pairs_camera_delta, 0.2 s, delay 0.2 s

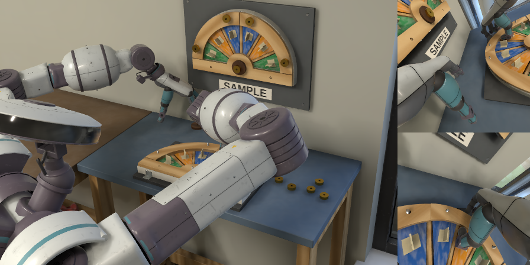R 132 95 1654, 7 89 46, 92 -23 32, 29, tips 24 24 133, 24 91 135, 9 55 78. L -60 -54 1835, 6 87 49, -100 6 2, 119, tips 21 14 152, 33 -126 155, 9 -130 154. Camera 1755, -5 -88 -48

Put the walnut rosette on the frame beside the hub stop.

R: position x=+2 y=-21 z=-14 rotation rx=-0.2 ry=-2.6 rz=-1.4 grip=-8 thumb thumb_x=+0 thumb_y=+4 thumb_z=+0 index index_x=+1 index_y=-6 index_z=+0 middle middle_x=+0 middle_y=-1 middle_z=+14 | L: position x=+8 y=-5 z=+13 rotation rx=+2.9 ry=+4.2 rz=+2.2 grip=-13 thumb thumb_x=+0 thumb_y=-9 thumb_z=+1 index index_x=+0 index_y=+8 index_z=+0 middle middle_x=+0 middle_y=+10 middle_z=+0
